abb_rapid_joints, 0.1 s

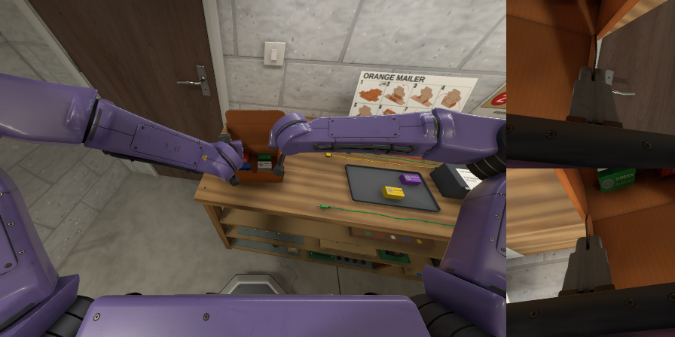R joints 120 36 67 117 -88 -85 117, 548 -99 152, 66 -5 -75, 10 99 2, 2. L joints 144 13 40 123 -107 -65 145, 552 85 149, 85 7 -53, -10 99 -3, 2. Torso joints 709. Base. Head 0 52. Camera 124 0 558, 62 0 -79, 0 -100 0
T_ROB_R: MoveAbsJ [120.3,35.8,66.9,116.7,-87.9,-84.6,116.6], vmax, fine, tool0;
T_ROB_R: g_MoveTo 2.0;
T_ROB_L: MoveAbsJ [143.7,12.8,39.9,122.6,-106.9,-64.9,145.3], vmax, fine, tool0;
T_ROB_L: g_MoveTo 2.3;
Set_torso [708.6];
Set_base [0.0,0.0,0.0];
Set_head [0.0,52.1];

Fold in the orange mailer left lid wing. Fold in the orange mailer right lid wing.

T_ROB_R: MoveAbsJ [118.4,36.0,61.0,127.4,-109.8,-88.9,135.9], vmax, fine, tool0;
T_ROB_R: g_MoveTo 0.0;
T_ROB_L: MoveAbsJ [137.1,7.2,37.2,127.7,-119.5,-86.0,172.2], vmax, fine, tool0;
T_ROB_L: g_MoveTo 0.0;
Set_base [0.1,0.0,0.0];
Set_head [0.1,52.0];
